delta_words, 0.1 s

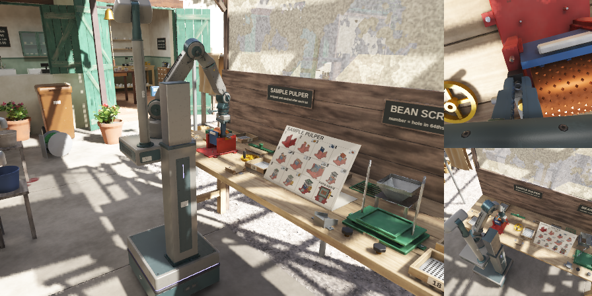R 9 514 1883, 1 100 1, -43 0 90, 9. Base. Camera 652, 0 31 95, 100 0 0

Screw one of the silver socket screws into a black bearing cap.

R right 0 cw 29 tipleft 1 close 9 B500500500
